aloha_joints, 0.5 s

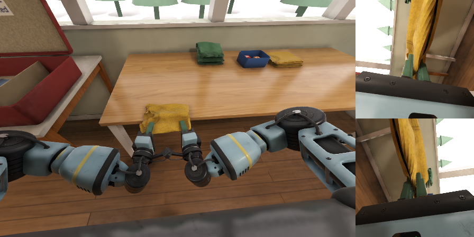R joints 106 23 -118 120 -24 -97 20, 523 -53 9, 99 12 -11, 10 2 99, 8. L joints 105 29 -117 123 -27 -94 19, 523 77 12, 99 -14 -10, -10 2 -100, 9. Torso joints 323. Base. Head -5 50. Camera 217 -7 419, 64 -6 -77, -9 -100 0
[1.829, 0.500, -2.045, 2.147, -0.470, -1.638, 0.339, 0.08, 1.842, 0.402, -2.055, 2.100, -0.411, -1.697, 0.352, 0.07, 0.323, 0.000, 0.000, 0.000, -0.089, 0.874]

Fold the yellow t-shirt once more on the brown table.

[1.856, 0.497, -2.031, 2.060, -0.443, -1.550, 0.369, 0.05, 1.864, 0.406, -2.040, 2.016, -0.391, -1.606, 0.375, 0.05, 0.323, 0.000, 0.000, 0.000, -0.088, 0.874]
